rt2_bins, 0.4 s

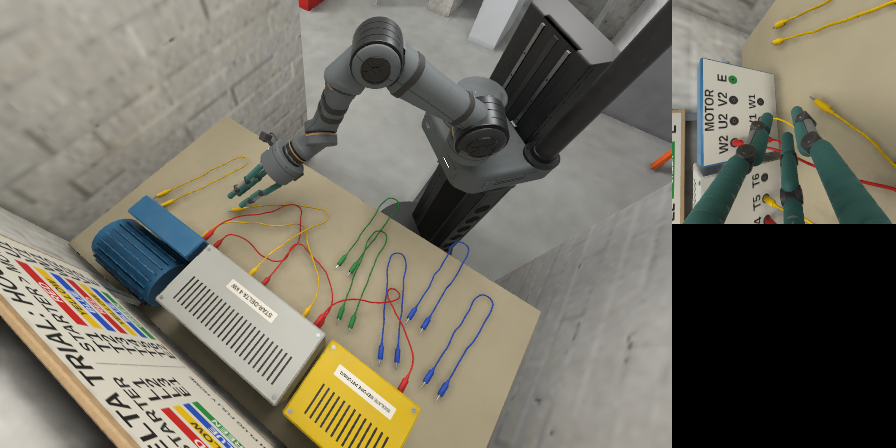R 718 27 104, 82 6 -58, -22 -89 -41, 30. Base. Camera 586 518 831, -13 -43 -90, -97 25 3

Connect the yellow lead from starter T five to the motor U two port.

0 132 123 115 128 128 128 196 128 128 128
